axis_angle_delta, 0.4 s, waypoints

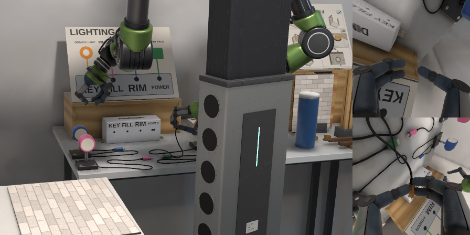R 300 -73 100, 68 45 -57, 15 68 72, 4, tips 0 -10 126, 12 10 130, -12 12 130. L 563 119 151, 33 3 -94, -10 100 -1, 21, tips 0 20 130, 12 -18 130, -12 -18 130. Base. Camera -1281 1110 644, 78 -58 -25, -59 -81 4

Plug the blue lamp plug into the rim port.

right position: 0.1 0.1 0.0; gripper: 0.0; thumb: 0.0 1.4 -1.0; index: 0.0 -1.3 -0.8; middle: 0.0 -1.4 -0.9
left position: -3.7 -0.9 -2.6; rotation: 0.26 0.18 -0.95 38.3; gripper: 2.1; thumb: 0.0 0.0 -0.1; index: 0.0 -0.1 0.0; middle: 0.0 -0.1 0.0
base: 0.1 0.0 0.0
